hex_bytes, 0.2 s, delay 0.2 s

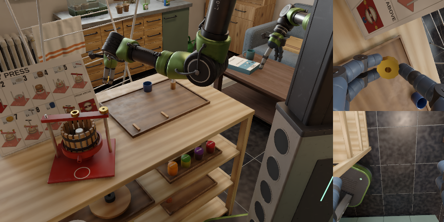R 516 566 1254, -3 100 4, 77 0 64, 126, tips 0 -75 146, 12 74 147, -12 74 147. L -252 525 1015, -29 92 25, -11 -29 95, 21, tips 0 21 145, 12 -17 146, -12 -17 147. Base. Camera 718, 0 56 83, 100 0 0

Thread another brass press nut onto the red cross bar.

800800800800800800000800800800800800800800800800A576AC77D8B88345A2F3E800800800800800800800800800800800800
